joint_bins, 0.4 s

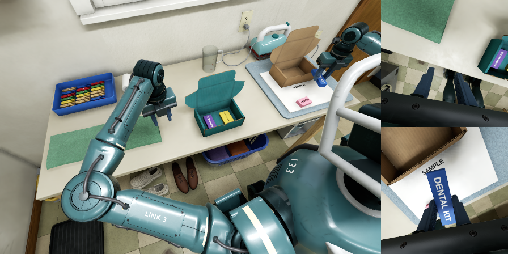R joints 108 79 -99 91 94 -99 38, 419 -484 134, 0 0 -100, -43 -91 0, 29. L joints 115 54 -99 98 106 -98 43, 459 274 200, 1 -1 -100, -1 -100 1, 40. Torso joints 361. Base. Camera 86 320 705, 50 -21 -84, -41 -91 -2

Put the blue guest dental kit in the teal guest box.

142 99 134 153 148 116 165 56 128 128 128 128 128 128 128 93 128 128 128 128
